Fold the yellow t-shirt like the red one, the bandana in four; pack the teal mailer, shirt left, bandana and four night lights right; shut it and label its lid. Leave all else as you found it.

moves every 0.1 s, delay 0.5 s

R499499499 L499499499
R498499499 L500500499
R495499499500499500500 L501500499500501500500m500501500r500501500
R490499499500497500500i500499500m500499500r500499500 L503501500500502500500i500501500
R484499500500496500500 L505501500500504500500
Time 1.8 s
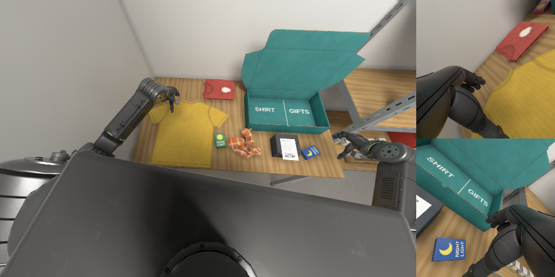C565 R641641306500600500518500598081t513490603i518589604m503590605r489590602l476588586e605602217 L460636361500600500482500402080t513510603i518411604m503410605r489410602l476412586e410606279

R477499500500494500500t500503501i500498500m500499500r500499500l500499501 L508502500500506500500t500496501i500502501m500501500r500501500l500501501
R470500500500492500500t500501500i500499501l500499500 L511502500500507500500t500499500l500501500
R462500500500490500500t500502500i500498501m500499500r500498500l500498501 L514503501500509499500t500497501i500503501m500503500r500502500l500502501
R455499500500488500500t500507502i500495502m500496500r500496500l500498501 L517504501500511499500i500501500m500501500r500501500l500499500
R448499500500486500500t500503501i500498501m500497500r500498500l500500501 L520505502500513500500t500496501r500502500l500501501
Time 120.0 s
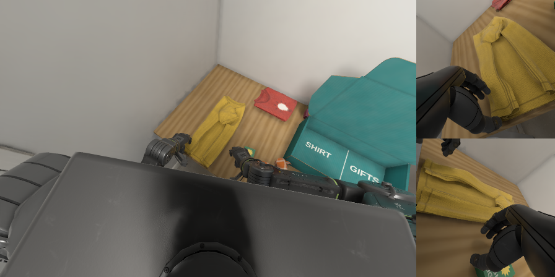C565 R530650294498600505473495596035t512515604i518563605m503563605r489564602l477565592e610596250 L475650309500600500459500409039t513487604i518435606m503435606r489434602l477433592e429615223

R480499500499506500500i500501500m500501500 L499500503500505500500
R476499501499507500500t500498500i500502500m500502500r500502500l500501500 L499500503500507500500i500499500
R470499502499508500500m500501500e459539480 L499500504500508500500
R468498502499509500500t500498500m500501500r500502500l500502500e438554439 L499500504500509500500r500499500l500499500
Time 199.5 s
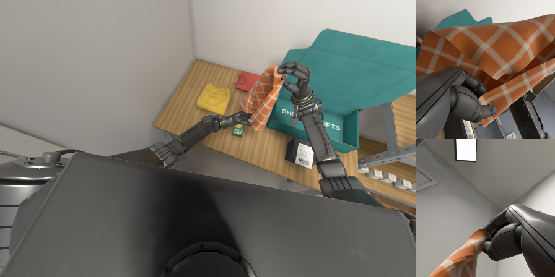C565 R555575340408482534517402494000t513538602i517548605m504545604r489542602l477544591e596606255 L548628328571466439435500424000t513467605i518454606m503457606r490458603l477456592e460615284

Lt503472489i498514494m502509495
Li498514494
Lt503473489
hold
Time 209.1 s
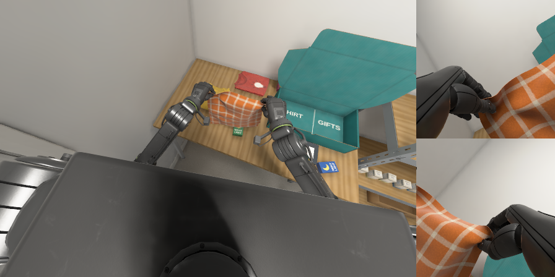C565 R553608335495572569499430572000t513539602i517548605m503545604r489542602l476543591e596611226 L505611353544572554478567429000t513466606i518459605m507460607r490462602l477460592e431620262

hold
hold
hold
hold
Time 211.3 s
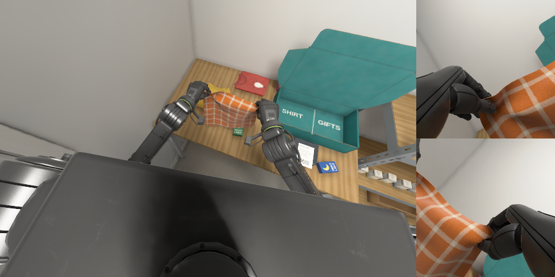C565 R548611333500574567501433574000t513539602i517548605m503545604r489542602l476543591e590614227 L500611353544572555478567429000t513466606i518459605m507460607r490462602l477460592e427619262

R477507493e475508495 L475505495501499501500
R477508493500501500500e476507494 L476505494
R477507493e476506494 L476505495502499501500
R477507493500502500500e476505494 L476505494
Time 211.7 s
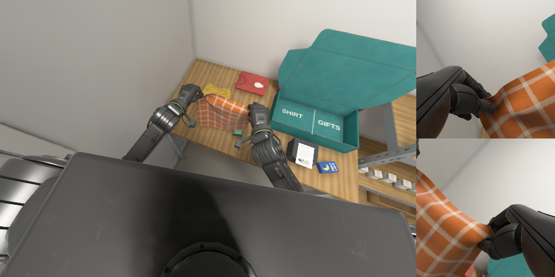C565 R541613332502575567502433574000t513539602i517548605m503545604r489542602l476543591e583617226 L492613352543571556478568430000t513466606i518459605m507460607r490462602l477460592e421617258

R477507492e476504494 L475505494
R478507492500502500500e478504494 L476505494501499501500
R479506493e480503495 L478504495
R481506494500501500500e486502498 L481504495501499501500
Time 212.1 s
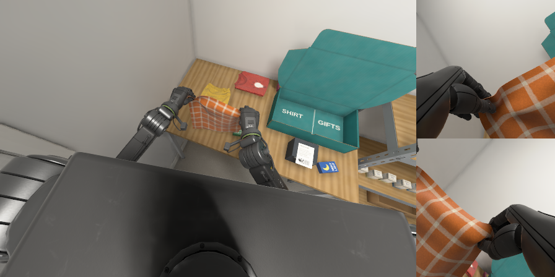C565 R534616330503575567503433574000t513539602i517548605m503545604r489542602l477543591e575620224 L485614351542571556478568430000t513466606i518459605m507460607r490462602l477460592e414614254

R485505495e492501501 L485503496
R490503496e499500504 L490502497
R494502497e503500506 L493501498
Re504500505
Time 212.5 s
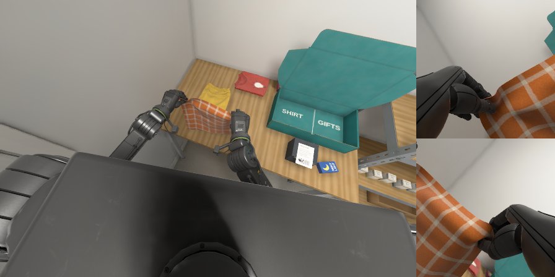C565 R525619328504575567505433574000t513539602i517548605m503545604r489542602l477543591e567622222 L475616349541571558478569431000t513466606i518459605m507460607r490462602l477460592e408611249

hold
hold
hold
hold
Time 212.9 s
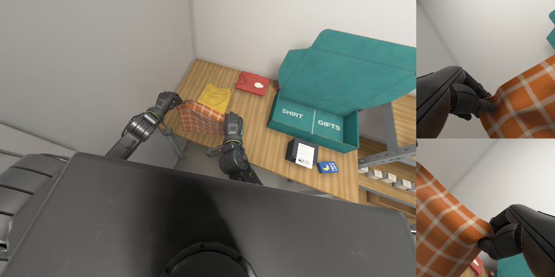C565 R520620326505574567505433574000t513539602i517548605m503545604r489542602l477543591e563622222 L470617348540570559478569431000t513466606i518459605m507460607r490462602l477460592e405608246

R501499499501501500500
R502500499 L502500499
L503500499
R502500499500500500500
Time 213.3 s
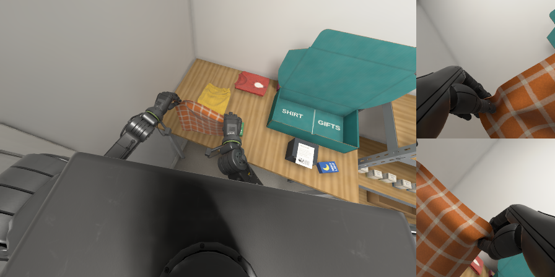C565 R520620326505575566505433574000t513539602i517548605m503545604r489542602l476543591e564622223 L470618348540571559478569431000t513466606i518459605m507460607r490462602l477460592e404608246

hold
hold
hold
R499499497 L500499498
R498499496500499500500
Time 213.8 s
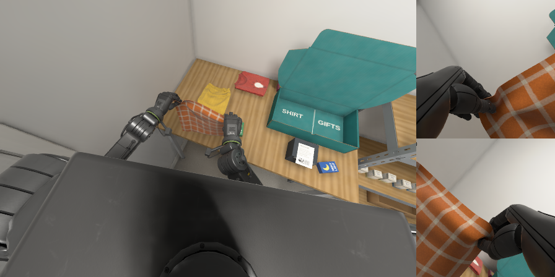C565 R520621326505574567506433574000t513539602i517548605m503545604r489542602l476543591e564622223 L470618348540571559478569431000t513466606i518459605m507460607r490462602l477460592e404608246

R496499493499499500500 L499499497
R495500491499498500500 L498499497
R493500489498497500500 L497500497
R492500489498497500500 L497500497500499500500
R492501489498497500500 L497501498
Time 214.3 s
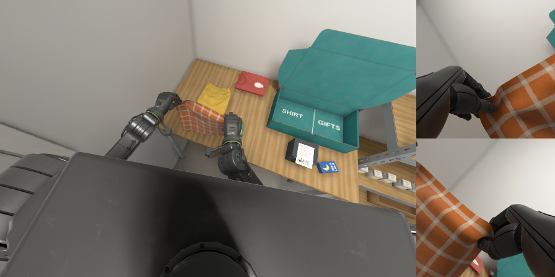C565 R520621326505574567506433574000t513539602i517548605m503545604r489542602l476543591e564622223 L470618348540571559478569431000t513466606i518459605m507460607r490462602l477460592e404608245

R493501490497496501500 L497500498
R494501492497496501500 L498501499
R495501494497496500500 L498501499
R497502495498496500500 L499502499
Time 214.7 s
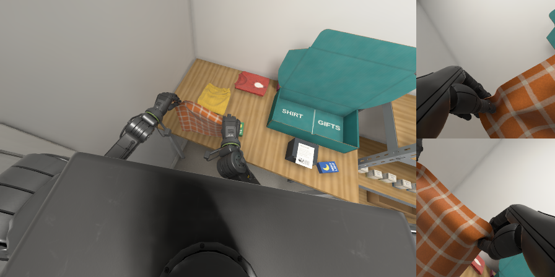C565 R518621324504575566504434575000t513539602i517548605m503545604r489542602l477543591e564622221 L469618347540571559478569431000t513466606i518459605m507460607r490462602l477460592e404607245

R498502497498497500500 L499502499
R500503499 L500503500
R501503501498500500500 L500503501499500500500
R502504503498502500500 L501504502
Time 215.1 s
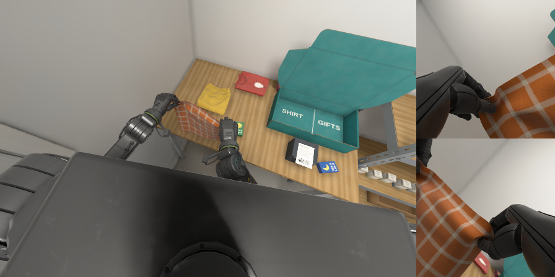C565 R515621320501577563501437577000t513539602i517548605m503545604r489542602l477543591e564622220 L468618347540571559479569431000t513466606i518459605m507460607r490462602l477460592e404607244

R503505506498503500500 L501505503498500501500
R504507508499504500500 L502506504498500501500
R505508510499504500500e498501508 L502507505498500501500
R506509512499504500500e498501509 L503508505498500501500
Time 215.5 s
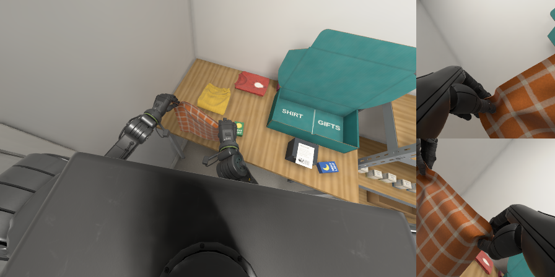C565 R514622320499579562498438579000t513539602i517548605m503545604r489542602l476543591e565622221 L468619347540571559479569431000t513466606i518459605m507460607r490462602l477460592e404607244

R507509513499503500500e499501510 L503509506498500501500
R507510513499503501500e500502511 L503509507497500501500
R507510513499503501500e503501513 L504509507
R506510512499503500500e506501516 L504509507497500501500
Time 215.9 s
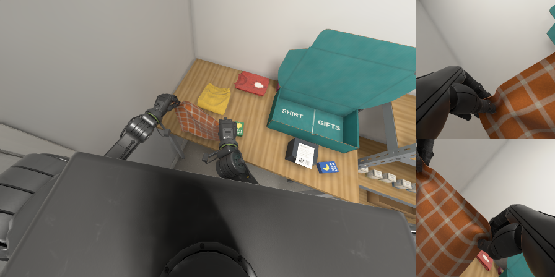C565 R515624322501580560501440580000t513539602i517548605m503545604r489542602l476543591e564622222 L468621348539572557479568430000t513466606i518459605m507460607r490462602l477460592e404607245

R506509512499502500500e508500516 L504509507
R506510512498501500500e507500514 L504509507498500501500
R507510512e505499512 L504509507498500501500
R507510512498500500500 L504509508497500501500
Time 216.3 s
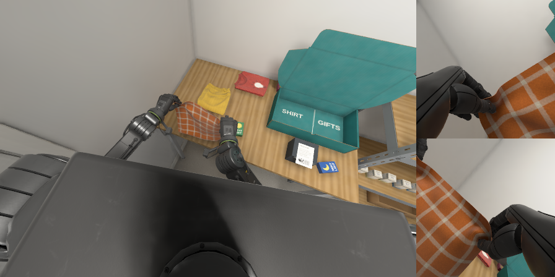C565 R517628326503581559504441581000t513539602i517548605m503545604r489542602l477543591e563622225 L469624351539574555478565428000t513466606i518458605m507460607r490462602l477460592e404608248

R507510512 L505510509497500501500
R506510512498500500500 L505510509497500501500
R506511512 L505510510498500501500
R506512512498500500500 L506510510498500501500
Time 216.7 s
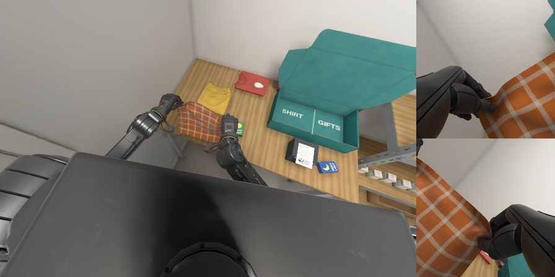C565 R519631331504582558506442581000t513539602i517548605m503545604r489542602l476543591e565623230 L470628353538576553477563426000t513466606i518458605m507460607r490462602l477460592e405609251

R507512513 L506510511498500501500
R507512513498500500500 L506511512497500501500
R507512513 L506512512
R506511512498500501500 L506510511498500501500
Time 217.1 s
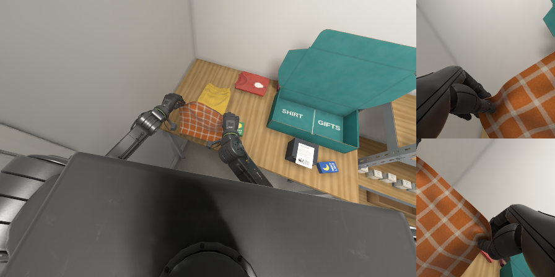C565 R521635335504583556506444583000t513539602i517548605m503545604r489542602l477543591e566622233 L471632357537578551477561424000t513466606i518458605m507460607r490462602l477460592e407610255

R505509510 L505509510498500501500
R504506507 L503506507
R503504504 L502504504
R502502502
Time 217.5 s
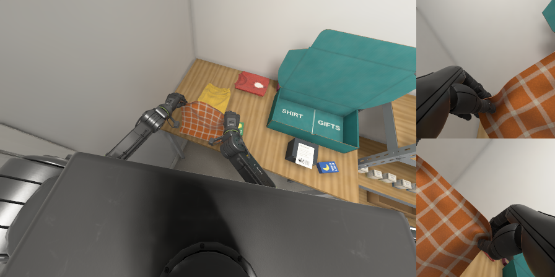C565 R523639340504584554506446584000t513539602i517548605m503545604r489542602l477543591e566622236 L473636361536580548476558422000t513466606i518458605m507460607r490462602l477460592e409611259

L501500500
hold
hold
hold
